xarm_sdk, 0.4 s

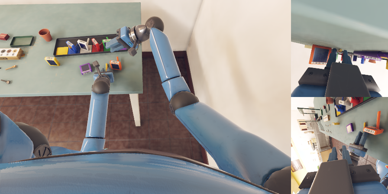R 582 242 216, -8 86 -50, 22 -48 -85, 20. L 586 311 19, 82 24 -53, -28 96 0, 23. Camera 93 9 733, 45 7 -89, 15 -99 0
right.set_servo_cartesian([581.7, 241.8, 216.3, -120.6, -8.6, 10.3])
right.set_gripper_position(177)
left.set_servo_cartesian([586.2, 310.7, 19.0, -179.6, 58.1, -163.4])
left.set_gripper_position(204)

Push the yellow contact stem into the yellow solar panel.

right.set_servo_cartesian([581.7, 241.8, 216.4, -120.6, -8.6, 10.3])
left.set_servo_cartesian([586.3, 310.6, 19.2, -179.6, 58.2, -163.4])
left.set_gripper_position(0)
